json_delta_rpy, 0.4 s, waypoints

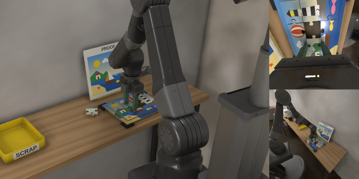R 505 -82 28, 0 0 -100, -99 -15 0, 47. Base. Camera -574 586 822, 73 -47 -49, -51 -86 5

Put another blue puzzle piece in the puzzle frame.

{"arm": {"position": {"x": -0.4, "y": 0.1, "z": 0.3}, "rotation": {"roll": 0.1, "pitch": 0.0, "yaw": 0.0}, "grip": 0.57}, "base": {"forward": 0.1, "left": 0.0, "turn_left": 0.0}}
